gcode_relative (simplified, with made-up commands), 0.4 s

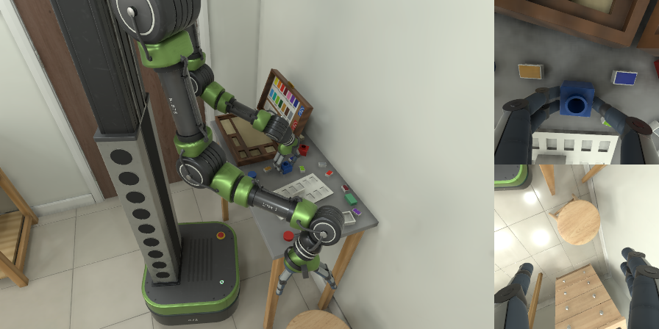R 399 -466 888, 20 -16 -97, 98 2 20, 126, tips 0 -75 146, 12 74 147, -12 74 147. L 446 78 824, 0 0 -100, 91 42 0, 38, tips 0 28 144, 12 -28 146, -12 -28 146. Base. Camera 192 -831 1700, 7 73 -68, 100 -8 2

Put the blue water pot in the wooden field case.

T2 G91 G1 X-4.9 Y11.2 Z36.1 A0.5 B0.6 C-1.0 S23.4
